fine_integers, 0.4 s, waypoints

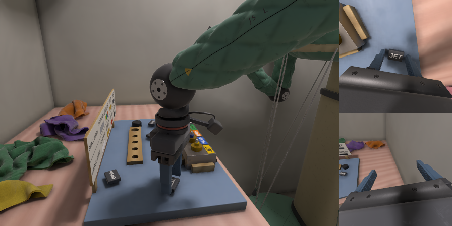R 595 -126 300, 93 -6 -37, 7 -94 34, 110. L 614 579 49, 0 0 -100, 24 97 0, 56. Camera 577 941 322, 11 -94 -31, -99 -12 1
59491,-12597,29965,23881,3641,15979,11000,61389,57921,4885,-3821,-31146,25,5557

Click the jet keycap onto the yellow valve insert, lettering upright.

59494,-12606,29964,23878,3641,15986,11000,61423,57968,3974,-3822,-31143,38,3457
